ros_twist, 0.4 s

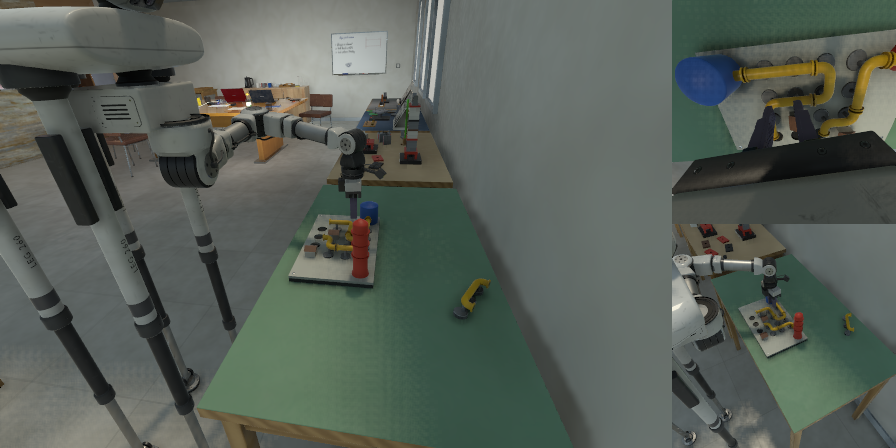R 614 212 106, 1 1 -100, 6 -100 -1, 27. Base. Camera 664 -664 538, -11 87 -47, 99 10 -3

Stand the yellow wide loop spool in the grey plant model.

twist: {linear: {x: 0.175, y: -0.166, z: 0.009}, angular: {x: -0.01, y: 0.01, z: 0.54}}
gripper: {position: 0.034}
cmd_vel: {linear: {x: 0.000, y: 0.000}, angular: {z: 0.000}}
